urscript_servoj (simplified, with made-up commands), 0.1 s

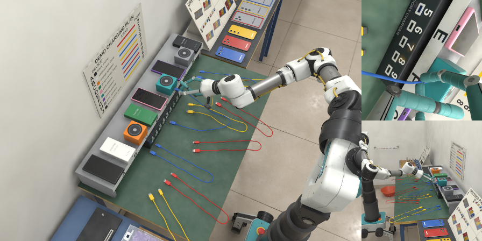R joints 36 63 -66 112 3 -47 78, 672 -319 125, 82 0 -57, 57 0 82, 33, tips 0 53 154, 3 2 196, -11 3 199. Torso joints 434. Base. Camera 223 572 1385, 25 -49 -83, -90 -44 -1
servoj([0.6285, 1.1068, -1.1542, 1.9593, 0.0454, -0.8288, 1.3581])
rq_move(207)
set_thumb([0.000, 0.053, 0.154])
set_index([0.003, 0.002, 0.196])
set_middle([-0.011, 0.003, 0.199])
set_torso([0.434])
set_base([0.000, 0.000, 0.0000])

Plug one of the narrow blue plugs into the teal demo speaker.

servoj([0.6423, 1.0988, -1.1545, 1.9444, 0.0612, -0.8179, 1.3397])
rq_move(210)
set_index([-0.008, -0.002, 0.192])
set_middle([0.001, 0.004, 0.195])
